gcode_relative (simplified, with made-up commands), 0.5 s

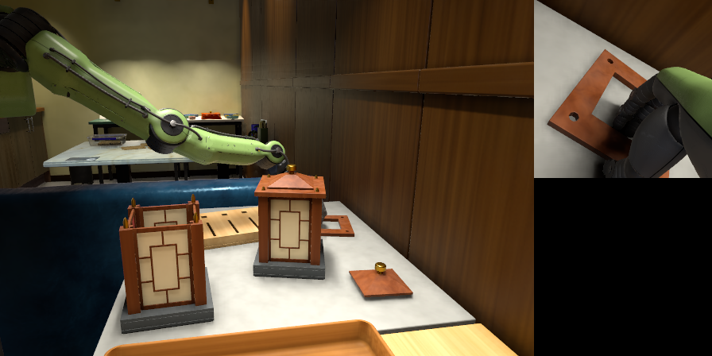R 568 -583 15, -2 -1 -100, 49 -87 0, 34, tips 15 22 124, 24 71 126, 6 71 125, -10 40 66. Base. Camera -341 -1053 402, 81 54 -25, 55 -83 0

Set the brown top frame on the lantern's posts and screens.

G91 G1 X0.0 Y0.0 Z0.0 A0.0 B0.0 C0.0 S12.7
M100 (thumb) 0.6 11.9 -2.1
M100 (index) -0.8 -7.1 -1.1
M100 (middle) 0.0 -6.2 -1.1
M100 (ring) 0.0 0.0 -1.1
